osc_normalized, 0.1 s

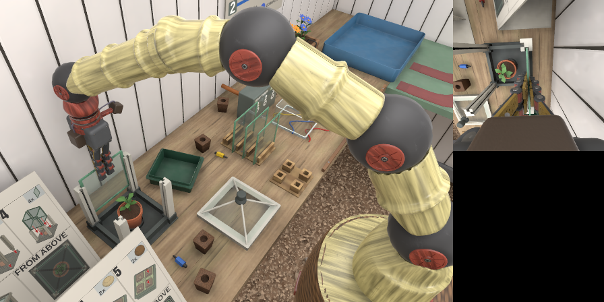R 783 4 178, 0 0 -100, 97 -25 0, 2. Camera 289 434 879, 23 -65 -72, -92 -38 5

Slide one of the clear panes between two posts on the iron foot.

[-0.001, 0.004, -0.044, 0.000, 0.000, 0.000, 1.00]
